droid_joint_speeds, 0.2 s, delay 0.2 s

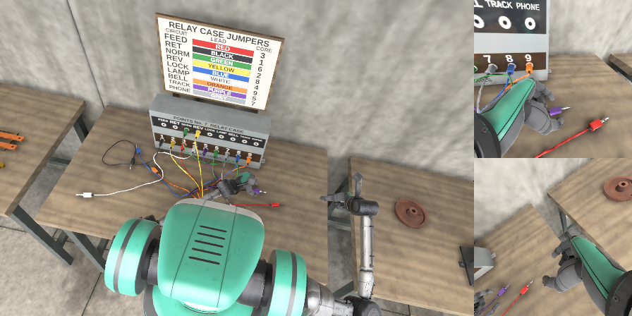R joints -2 59 22 111 69 -79 79, 469 -390 1019, 24 70 -68, 59 -66 -47, 28, tips 15 17 125, 15 76 125, 6 43 74, -9 40 66, -21 39 60. L joints 34 13 -50 97 13 -57 77, 516 -108 899, 8 -63 -77, -99 -12 0, 26, tips 15 -18 124, 15 -75 125, 6 -43 74, -10 -40 66, -22 -39 60. Torso joints 298. Base. Camera -199 -31 2055, 60 2 -80, 18 -98 11

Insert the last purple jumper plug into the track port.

[0.00, 0.00, 0.01, 0.01, 0.00, 0.00, 0.00, 0.71, 0.000, 0.000, 0.000, 0.000, 0.000, 0.000, 0.000, 0.000, 0.000, 0.000, 0.000, 0.000, 0.000, 0.000, 0.000, -0.05, -0.01, -0.01, -0.08, -0.04, 0.10, 0.00, 0.96, 0.000, -0.015, 0.000, 0.000, 0.017, 0.000, 0.000, 0.000, 0.000, 0.000, 0.000, 0.000, 0.000, 0.000, 0.000, 0.000, 0.000, 0.000, 0.00]
